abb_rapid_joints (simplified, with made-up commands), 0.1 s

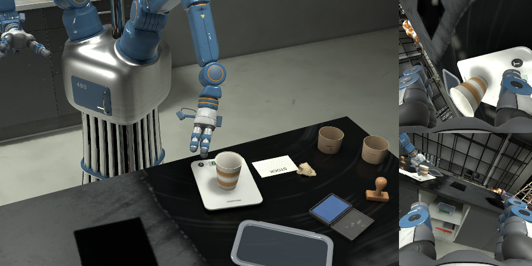R joints 15 25 2 141 107 64 -104, 422 -50 1238, 55 84 -7, 82 -51 27, 115, tips 0 -72 116, 15 70 117, -15 70 117. L joints 44 28 -14 96 -101 -20 70, 439 621 1116, 64 22 -74, -69 -24 -68, 115, tips 0 72 116, 15 -71 117, -15 -71 117. Torso joints 345. Camera 1559 1201 2059, -72 -38 -58, -48 87 3
T_ROB_R: MoveAbsJ [14.6,25.0,2.0,141.5,107.3,63.9,-104.1], v10, fine, tool0;
T_ROB_R: g_MoveTo 114.6;
T_ROB_R: Set_thumb [0.0,-71.6,115.8];
T_ROB_R: Set_index [15.3,70.4,117.4];
T_ROB_R: Set_middle [-15.3,70.4,117.4];
T_ROB_L: MoveAbsJ [44.2,28.4,-13.6,96.3,-101.1,-20.4,70.2], v10, fine, tool0;
T_ROB_L: g_MoveTo 114.6;
T_ROB_L: Set_thumb [0.0,72.0,115.6];
T_ROB_L: Set_index [15.2,-70.7,117.3];
T_ROB_L: Set_middle [-15.2,-70.7,117.3];
Set_torso [345.1];

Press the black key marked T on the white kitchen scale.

T_ROB_L: MoveAbsJ [44.3,28.6,-13.3,96.4,-100.6,-20.2,69.7], v20, fine, tool0;
